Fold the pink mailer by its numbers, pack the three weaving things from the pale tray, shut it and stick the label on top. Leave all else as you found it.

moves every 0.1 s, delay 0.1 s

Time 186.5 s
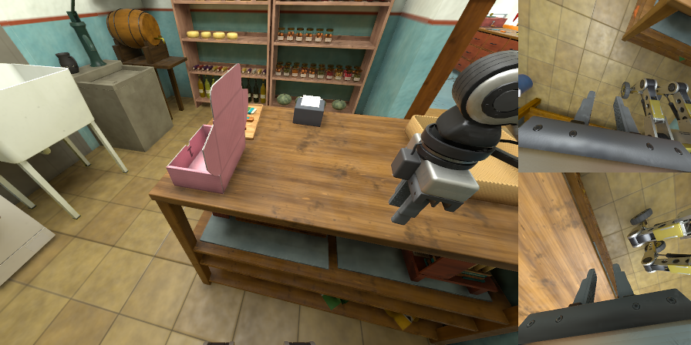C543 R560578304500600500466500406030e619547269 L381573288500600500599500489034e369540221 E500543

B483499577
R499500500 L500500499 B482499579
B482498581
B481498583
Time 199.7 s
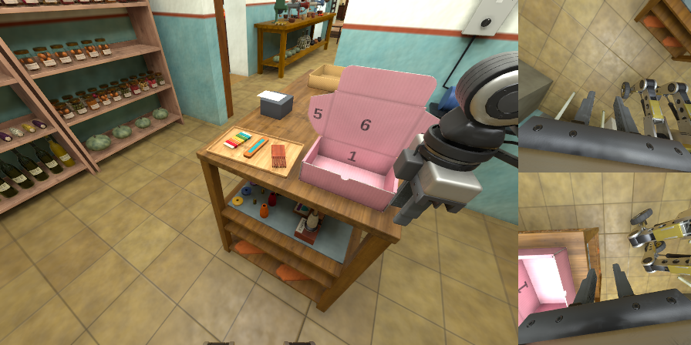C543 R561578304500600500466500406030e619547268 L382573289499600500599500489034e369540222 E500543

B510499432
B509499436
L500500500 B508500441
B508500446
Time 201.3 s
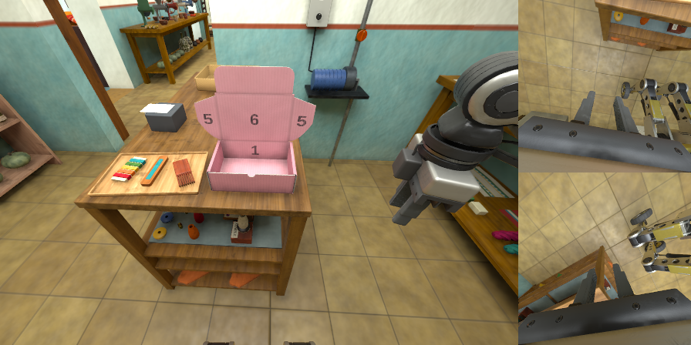C543 R561578304500600500466500406030e619547268 L382573288499600500599501489034e369540221 E500543

R494494521502497506510e497494506 L514504516500518500537
R489488543504494511500e494494513 L528507533500536500500
R487486553505493513500 L535509540500544500500
R487486552506493514500 L535509539500544500500
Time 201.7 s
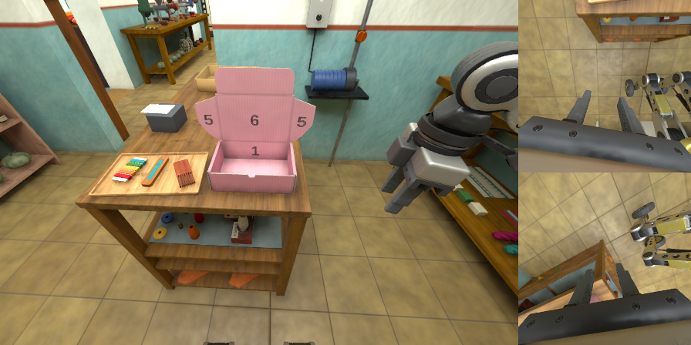C543 R558576313492600503470500405040e617546271 L387575295499600500593501463063e368537228 E500543

R487486551506493514500 L534508538500543500500
R487486552506493514500 L534509539500543500500
R486486552507493514500 L533510539500544500500
R486485551507493514500 L533510538501544499500
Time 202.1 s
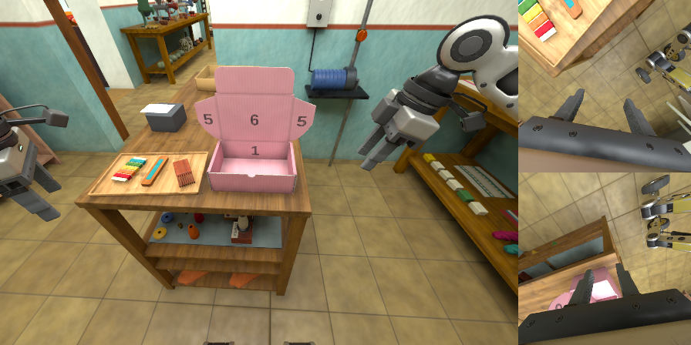C543 R553569335471595508480502402040e611547280 L402579312499600500551500414071e369532249 E500543

R487486551506493514500 L533512538501543499500e517493544
R486486552506493513500 L533515538500542500500
R486486552506493513500 L533515538500541500500
R487486549506493513500 L533516537500541500500
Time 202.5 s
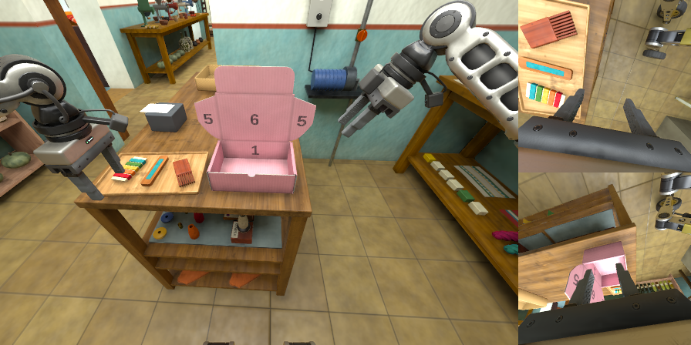C543 R547563357452587512489508401040e600547291 L417584329500600500489500401071e377530269 E500543

R492492530504496508500 L532517536501542500500
R497497511502499503500 L532517537501542500500
L532516537500542500500
L530515534500539500500
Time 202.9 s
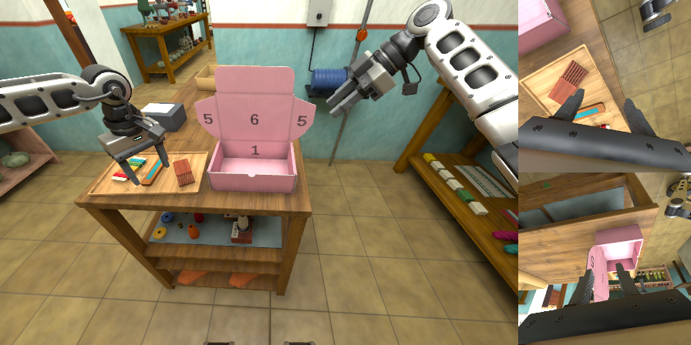C543 R543559370441580512495512401040e590544298 L429590343500600500439500421071e390532286 E500543

L519510521500525500500
hold
hold
L499499500
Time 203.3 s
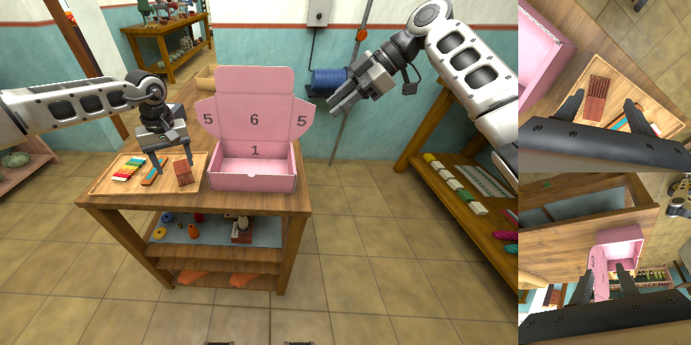C543 R543559370441579513495512401040e590544298 L440596354499600499410499456071e400534295 E500543

B501500500
B509500500
B521500500
B529500500
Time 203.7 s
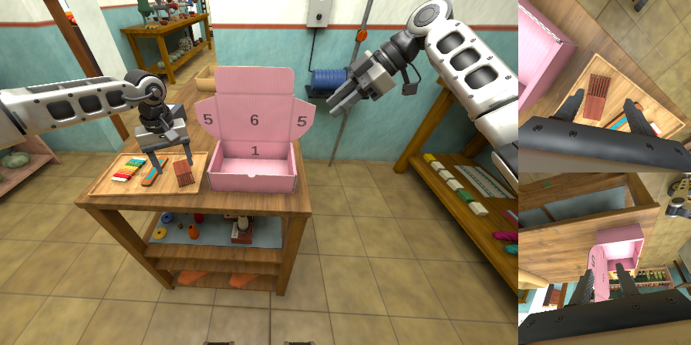C543 R543559370441579513495512401040e590544299 L440595354500600500410500456071e400534296 E500543

B526500500
hold
hold
hold
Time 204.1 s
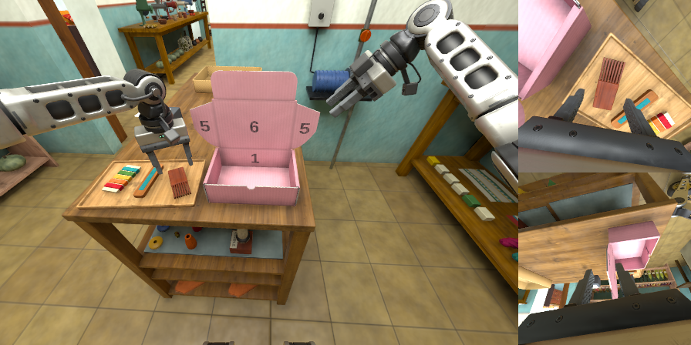C543 R543559370441579513495512401040e590544298 L440596354500600500410499456071e400534295 E500543

hold
hold
hold
L500502500500500500490
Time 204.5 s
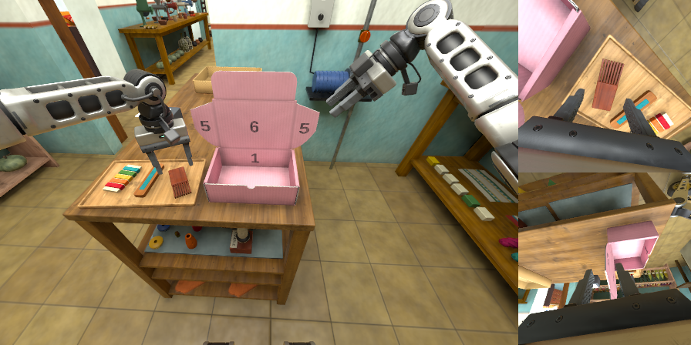C543 R543559370441579513495512401040e590544298 L440595354500600500410500456071e400534295 E500543

L499511498
L498521496
L498524497
L499521498
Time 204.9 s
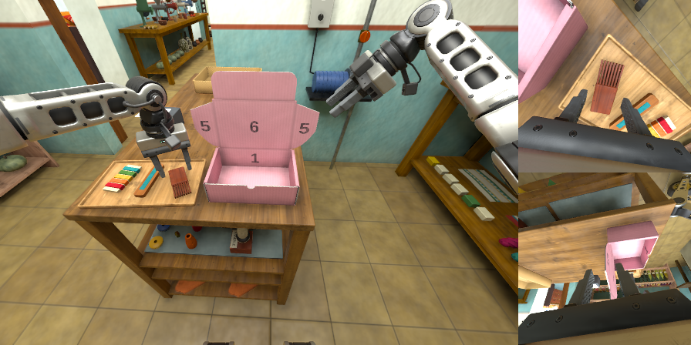C543 R543559370441579513495512401040e590544298 L439600354500600500410500456061e399536295 E500543

L500517499
L500514500501500499460
L500508500501500500460
L500506500500500500490
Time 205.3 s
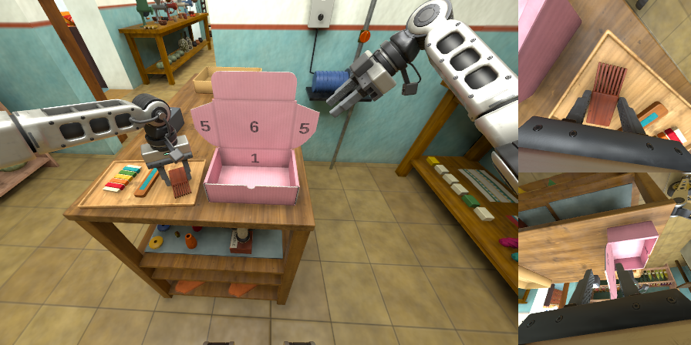C543 R543559370441579513495512401040e590544298 L439607353500600500410500456047e399540295 E500543

L500506500499501500490
L500502500500501500490
L500486500500500500500
L500466499
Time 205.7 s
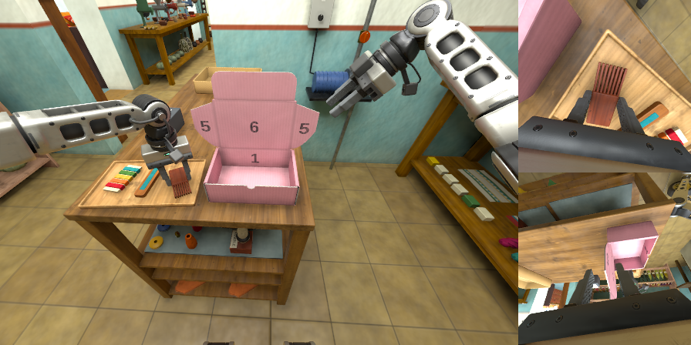C543 R543559370441579513495512401040e590544298 L439607353500600500410500456047e399540295 E500543

L502454499500498500500
L505455499500495500500
L513464499499481500500
L525473499500468500500
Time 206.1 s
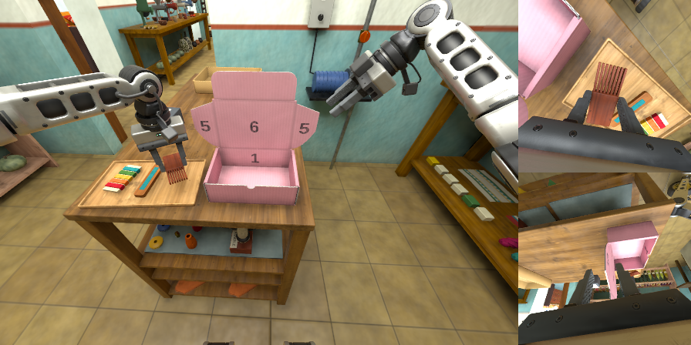C543 R543559370441579513495512401040e590544298 L440591353500600501412500453047e398533294 E500543

L539485501500468500500
L549495502500473500500e531493518
L554502503500476500500
L555503504500477500500
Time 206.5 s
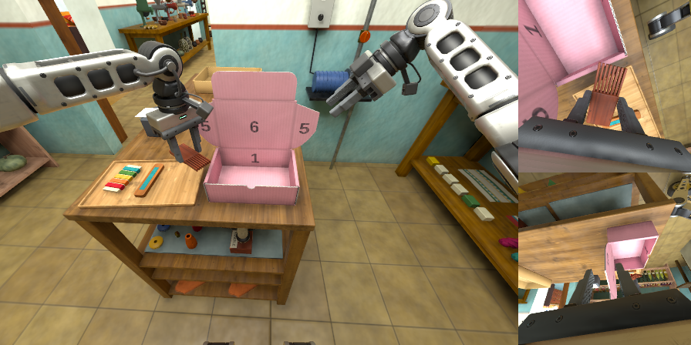C543 R543559370441579513495512401040e590544298 L455583353500600500440500420047e407529300 E500543

L556503504500477499500
L556503504501477499500
L556503503501477500500
L552502503501478500500
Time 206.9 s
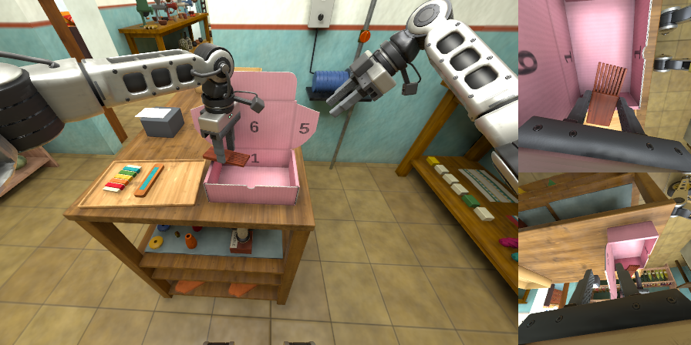C543 R543559370441579513495512401040e590544298 L480585355500600500471500404047e426529307 E500543

L533501502500486500500
hold
hold
L499500500
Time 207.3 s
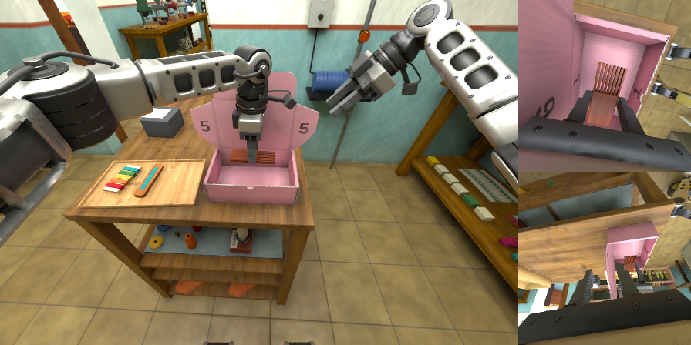C543 R543559370441579513495512401040e590544298 L494585355500600500492500400047e440529308 E500543

L500503500
L500515500
L500529500
L500535500
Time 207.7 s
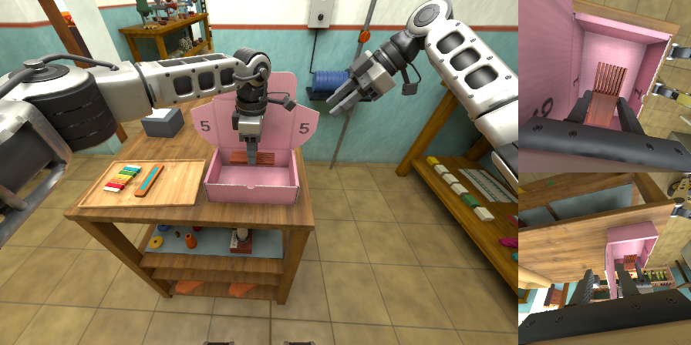C543 R543559370441579513495512401040e590544298 L494586356500600500492500400047e440531308 E500543

L500534501
L500530500
L500525500
L500519500
